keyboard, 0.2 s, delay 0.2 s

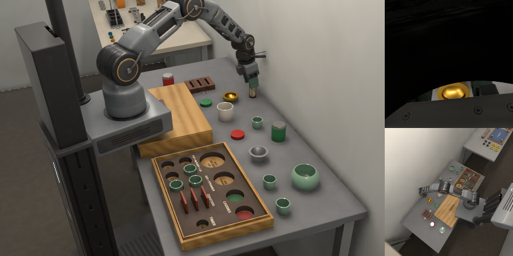R 189 852 1634, 19 98 6, 28 0 -96, 46. Base. Camera 1725, -4 55 84, 100 7 0

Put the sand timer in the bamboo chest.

> f3 s1
